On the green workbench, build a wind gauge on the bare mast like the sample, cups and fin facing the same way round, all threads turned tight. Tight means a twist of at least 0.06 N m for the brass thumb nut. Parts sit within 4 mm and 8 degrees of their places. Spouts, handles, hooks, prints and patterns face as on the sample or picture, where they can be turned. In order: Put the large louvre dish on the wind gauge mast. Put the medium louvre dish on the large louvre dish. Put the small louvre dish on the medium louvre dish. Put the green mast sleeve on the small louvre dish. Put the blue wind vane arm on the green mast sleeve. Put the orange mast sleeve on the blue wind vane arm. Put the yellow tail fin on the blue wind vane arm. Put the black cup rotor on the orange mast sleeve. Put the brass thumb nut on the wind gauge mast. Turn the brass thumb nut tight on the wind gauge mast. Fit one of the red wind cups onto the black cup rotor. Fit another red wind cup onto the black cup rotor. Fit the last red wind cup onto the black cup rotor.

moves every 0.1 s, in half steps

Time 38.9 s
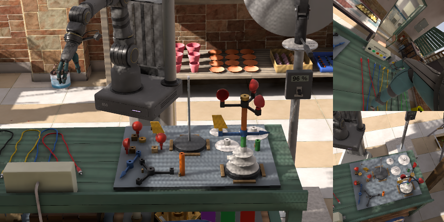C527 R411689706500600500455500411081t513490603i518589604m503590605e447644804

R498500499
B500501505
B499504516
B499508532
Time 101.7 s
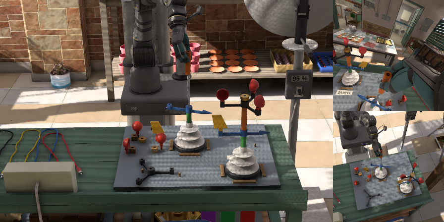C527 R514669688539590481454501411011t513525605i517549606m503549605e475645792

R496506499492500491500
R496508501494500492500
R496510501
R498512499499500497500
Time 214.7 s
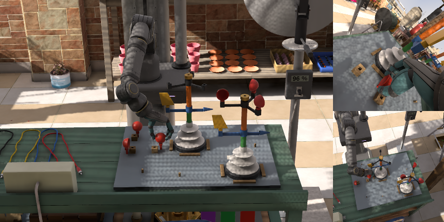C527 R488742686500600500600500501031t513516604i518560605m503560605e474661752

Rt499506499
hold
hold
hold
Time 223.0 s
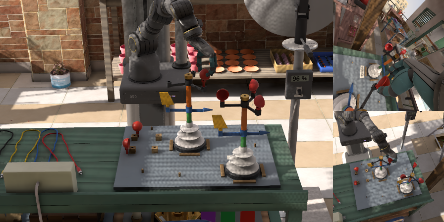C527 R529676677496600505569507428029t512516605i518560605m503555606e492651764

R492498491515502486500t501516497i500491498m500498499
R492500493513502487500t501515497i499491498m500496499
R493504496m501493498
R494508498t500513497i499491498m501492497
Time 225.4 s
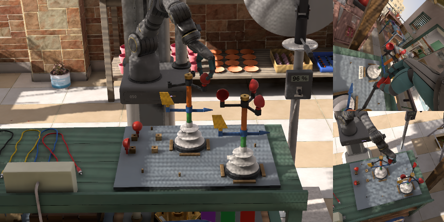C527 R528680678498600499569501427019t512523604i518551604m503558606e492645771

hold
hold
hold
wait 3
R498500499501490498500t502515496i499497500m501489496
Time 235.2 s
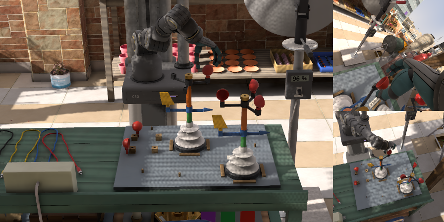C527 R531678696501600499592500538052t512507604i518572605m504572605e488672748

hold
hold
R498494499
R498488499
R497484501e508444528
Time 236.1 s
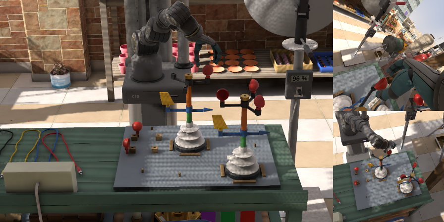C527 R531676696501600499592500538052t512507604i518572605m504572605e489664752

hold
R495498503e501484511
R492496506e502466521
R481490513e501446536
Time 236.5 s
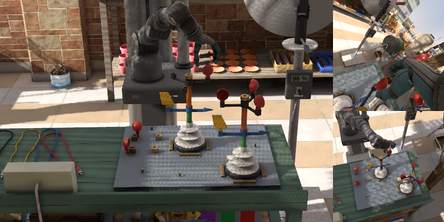C527 R530676697501600499592500538052t512507604i518572605m504572605e489662753

R465484518500502500500e494434544
R434476523503504499500e482430551
R404472524504506499500
R379478518504508499500
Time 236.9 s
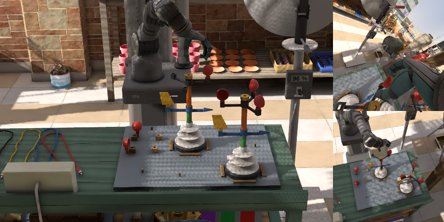C527 R520672700501600500593499536052t512507604i518572605m504572605e487651760

R367492510504508499500
R361510500506510500500
R364530492506512500500
R371548488506516500500
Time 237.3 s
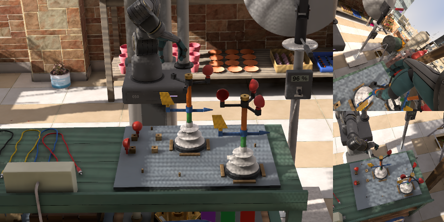C527 R498674700502600503595497531052t512507604i518572605m504572605e479647763

R380566489506516500500
R391584492504518499500
R401596495502520501500
R413608502500520500500e488496505
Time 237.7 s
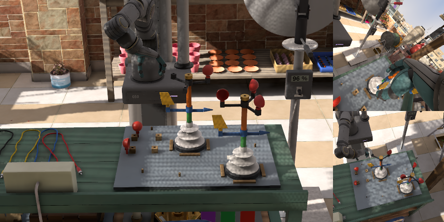C527 R480688699503600505598496520052t512507604i518572605m504572605e473646763

R424616507499520502500
R438622511497520503500
R448626517496518505500
R459630523494516504500
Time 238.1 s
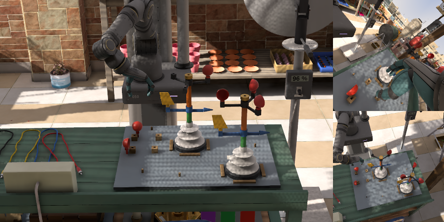C527 R470708701502600504600497510052t512507604i518572605m504572605e472646764

R468630528494514504500
R476620528495512503500
R485604529497508503500
R491580522497506503500
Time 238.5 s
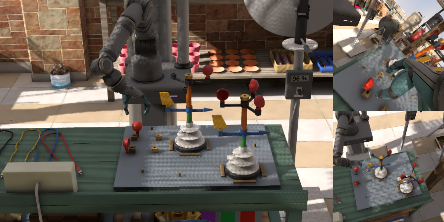C527 R466727705501600501600499503052t512507604i518572605m504572605e471646763

R495558517
R497534510e506504496
R498516506e508502496
R499504502
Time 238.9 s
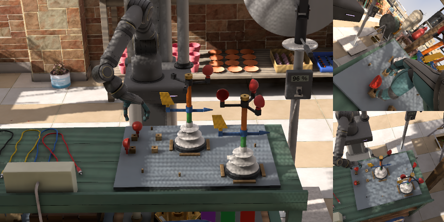C527 R466733707500600500600500502052t512507604i518572605m504572605e472647763

hold
hold
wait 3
R500518506t501506500i500494500m500495500
R501536511
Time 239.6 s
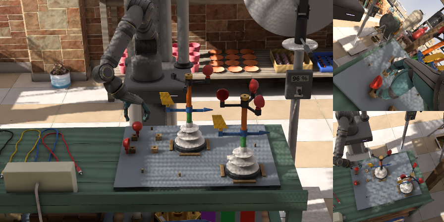C527 R466734707500600500600500502047t513509604i518569605m504569605e472647762

R500546515i500494500m500495500
R500542513t500504500i500495500m500495500
R501532511t500504500i500495500m500495500
R500520506t500504500i500496500m500495500
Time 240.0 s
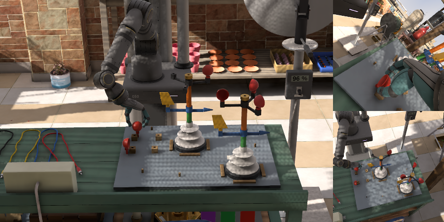C527 R466741709500600500600500502036t513515604i518562605m504563605e472649761

R499512504t500504500i500496500m500495500
Rt500499500i500501500m500495500
Rm500498500
Rt500504500i499498500m500500499
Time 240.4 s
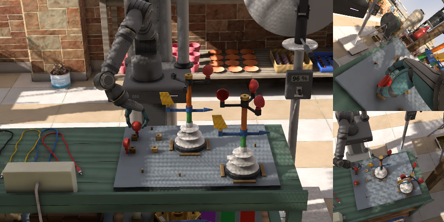C527 R466742710500600500600500502034t513514604i518562605m504559605e471649760

Rt500508499i499496500m500501500
Rt500505500i500497500
Rm500498500
Ri500498499m500497499
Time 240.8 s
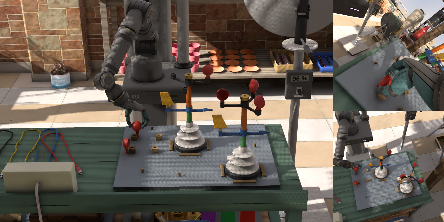C527 R466742710500600500600500502032t513516605i518560605m504560605e471649760

Rt499504499
Rt500506499i500497499m500497499
Ri500497500
hold
hold
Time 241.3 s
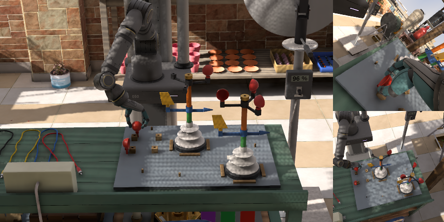C527 R466742710500600500600500502030t513516604i518559605m503559605e471649760

hold
hold
R501502498
hold
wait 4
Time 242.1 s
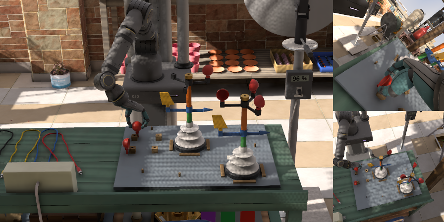C527 R466742709500600500600500502030t513516604i518559605m503559605e471649760

hold
R500496500
R500490500
R500482500
R500472500
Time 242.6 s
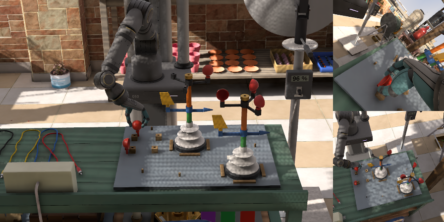C527 R466740709500600500600500502030t513516604i518559605m503559605e472649761

R500456500498504499500
R503442499498510499500
R508420496500518500500
R516400490499528502500
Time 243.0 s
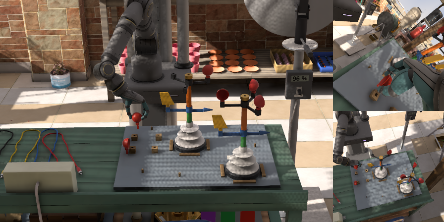C527 R467731709500600500600500496030t513516604i518559605m503559605e472644765

R521382486499538502500
R527374481499548502500
R530378478499556502500
R531386474501560504500t499506499
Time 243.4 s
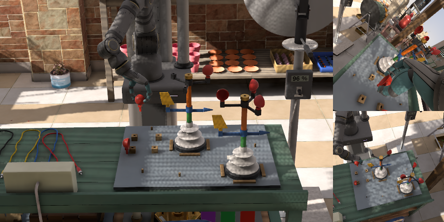C527 R472711706498600499595502470030t513516604i518559605m503559605e474637777

R532400472501564504500
R531410470501564503500
R533418469501564503500
R534424467500564500500
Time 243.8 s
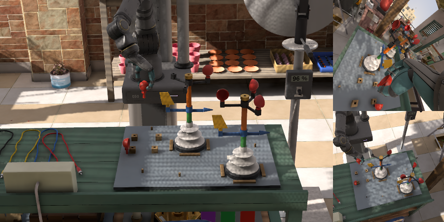C527 R477696701495600502579505438030t513517604i518559605m503560605e475632788

R536430465502564501500
R537436464502566501500
R541440458502566501500
R544442455500566500500
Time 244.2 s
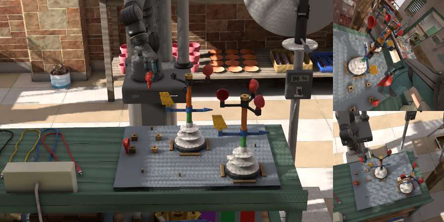C527 R483686695496600505551506414030t513517604i518559605m503560605e476631792

R549446451500564500500
R554448448501564498500e540512473
R563454442503564499500e553520458
R569458436501562498500
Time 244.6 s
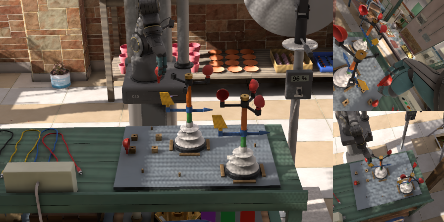C527 R492678687498600507518507402030t513517604i518559605m503560605e481633788

R574466433501558498500
R574474433501550498500
R572486439501542498500
R568494444498534499500
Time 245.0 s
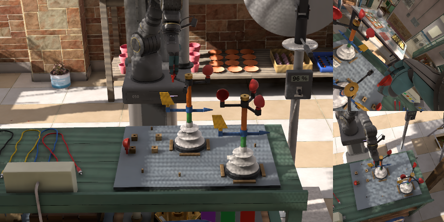C527 R504674677500600508491508401030t513517604i518559605m503560605e491640777

R558504456498526499500
R546508467499518497500
R528512478501512498500
R514510488
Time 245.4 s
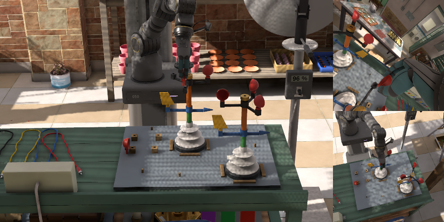C527 R512675671502600508480508402030t513517604i518559605m503560605e497648768

hold
hold
R498498499498500499500
hold
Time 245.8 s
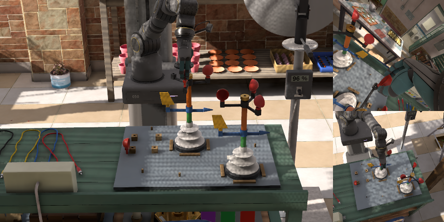C527 R513676671502600507480508402030t513517604i518559605m503560605e497649767

hold
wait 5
R497500501
R496500501
hold
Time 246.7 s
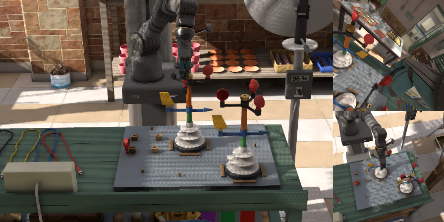C527 R512676671502600507480507402030t513517604i518559605m503560605e497649767

hold
hold
R498496499508490496500
R499496497515482492500
R497498497515482492500
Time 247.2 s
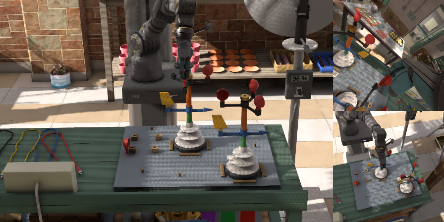C527 R513675671503599510484510402030t513517604i518559605m503560605e496650765

hold
hold
R497502501501498498500
hold
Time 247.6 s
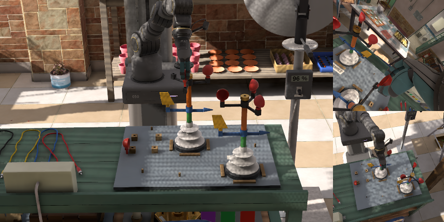C527 R512676671504599514489515402030t513517604i518559605m503560605e494652762

R497504501
R498504499
R498506499
R498506499
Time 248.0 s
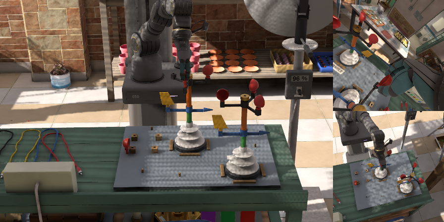C527 R512676671505599514489515402030t513517604i518559605m503560605e494651763

R498508499
R497508501
R497508501
R497506501
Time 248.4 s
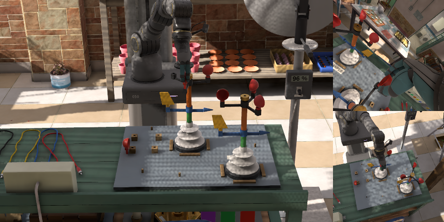C527 R512678671505599514489515402030t513517604i518559605m503560605e494651764

hold
hold
hold
hold
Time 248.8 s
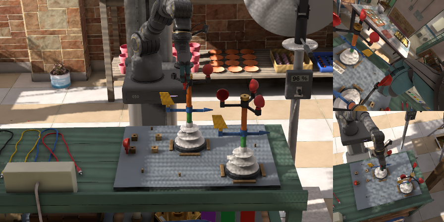C527 R512678671505599514489515402030t513517604i518559605m503560605e495650764

R498496499t500503500i500499500m500499500
R498494499t500501500i500499500m500499500
Rt500499500i500501500m500501500
Rt500498500i500502500m500502500
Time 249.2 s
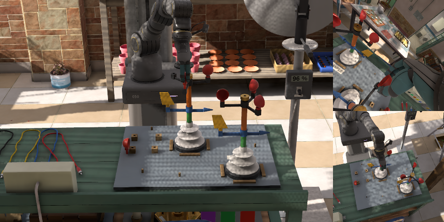C527 R512678671505599514489515402032t513515605i518560605m503560605e494651764

R497494501496506505500t500498500i500503500m500503500
R497490501495512509500t500497500i500503500m500503500
R499488502491516514500t500495500i500507500m500507500
R499488502491516514500i500507500
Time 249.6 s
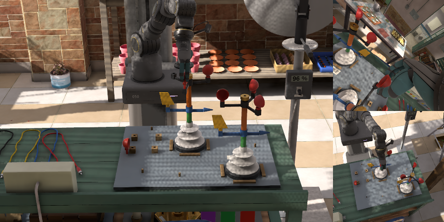C527 R512677671501599511482511402041t513512605i518565605m503566605e496651764

R500492500494512511500
Rm500502500
R498498499
hold
hold
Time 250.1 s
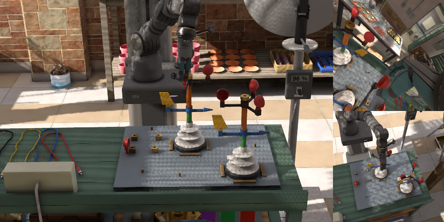C527 R512676671497600510478509403047t513510605i518569605m503569605e498651765

R497500501493506502500t500506500i500495500m500495500
R497500503489508503500
R497500503489508503500i500495500m500495500
Rt500504500i500495500m500495500
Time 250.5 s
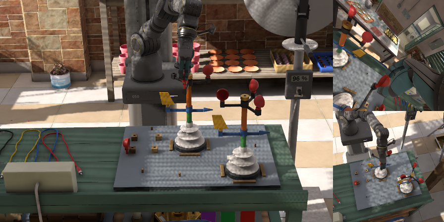C527 R512676671496600505475504403036t513515605i518564605m503564605e499649768

Rt500504500i500495500m500495500
Rt500504500i500495500m500495500
Rt500501500i499500500m500495500
Rt500499500m500495500
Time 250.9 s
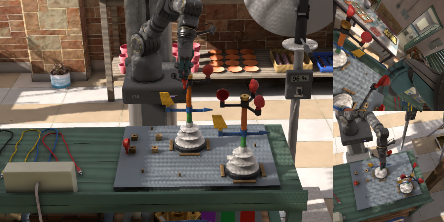C527 R512676671496600504474503403030t513517605i518561606m503557605e499649769

R496500501500500494500m500495500
R489500501500500485500t500501500i500499500m501500500
R483502501500500479500t500507499i500496500m500500499
R479502502500500475500t501512498i500493499m500499499
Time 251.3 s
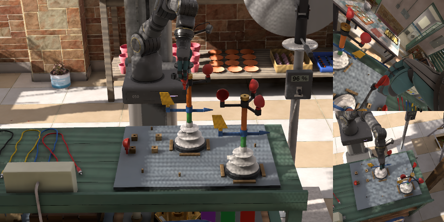C527 R511676671504600504474505403028t513518605i517560606m504556605e498647770

R481504500499500477500
R487506500t501511498i500492498m500496499
R494510500t501512497i500490498m500495499
R496512501t501515496i500489497
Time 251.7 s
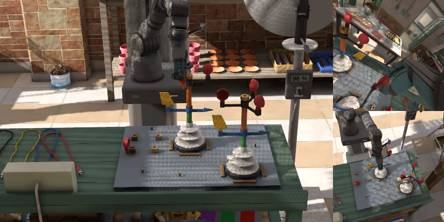C527 R510677671512599504475507403025t513520604i518559605m503556605e495644771

R497516501t501517495i499489497m500494498
R500518500502500501500t501518495i499488497m501493498
R502520501503500503500t502520494i499487496m501491497
R504522499504500506500
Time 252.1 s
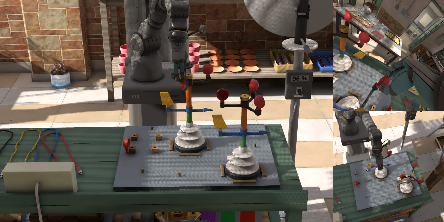C527 R510678671512599504475507403024t513521604i518558605m503556605e495644772

R504522499504500508500t502519494
R504522499503500509500
R504520499503500509500
R504520499503500509500
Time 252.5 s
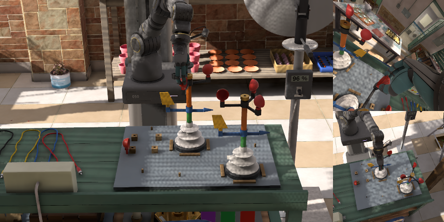C527 R510681671507600505475506403023t513521604i519558605m503556605e496645771

R504518499504500508500
R504520501
R502520501
hold
R503516499503500503500t501520494m501492497
